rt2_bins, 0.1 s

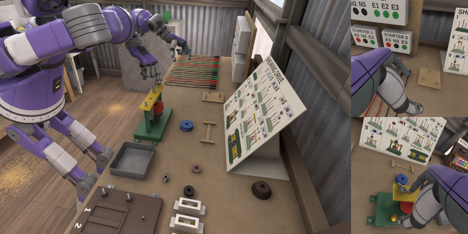R 439 69 172, 0 1 -100, 89 -46 0, 36, tips 15 14 124, 16 86 126, 7 44 74, -10 40 66. L 531 329 178, 27 -51 -82, -88 -47 0, 43, tips 15 -7 124, 15 -86 125, 7 -44 74, -10 -40 66. Base. Camera 694 -679 529, -16 80 -58, 98 19 0

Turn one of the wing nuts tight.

0 127 135 128 128 128 128 164 128 128 128 128 127 128 128 128 128 128 128 128 128 128 128 128 128 128 141 128 128 128 128 128 128 128 128 128 128 128 128 128 128 128
